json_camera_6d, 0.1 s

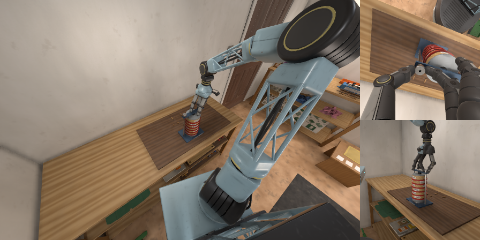R 163 -112 893, -1 67 74, -63 57 -52, 19, tips 0 -23 175, 30 95 177, 0 20 178, -30 96 176. Head -17 48. Camera 884, 0 -67 -74
{"arm": {"position": [0.163, -0.112, 0.893], "rotation": [0.776, 0.471, -0.419, -0.630, 0.574, -0.522], "gripper": 0.019, "thumb": [0.000, -0.023, 0.175], "index": [0.030, 0.095, 0.177], "middle": [0.000, 0.020, 0.178], "ring": [-0.030, 0.096, 0.176]}, "head": [-0.297, 0.838]}

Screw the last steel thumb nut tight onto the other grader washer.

{"arm": {"position": [0.164, -0.112, 0.891], "rotation": [0.840, 0.405, -0.360, -0.542, 0.622, -0.565], "gripper": 0.005, "thumb": [0.000, -0.010, 0.170], "index": [0.030, 0.094, 0.177], "middle": [0.000, 0.001, 0.170], "ring": [-0.030, 0.096, 0.176]}, "head": [-0.298, 0.838]}
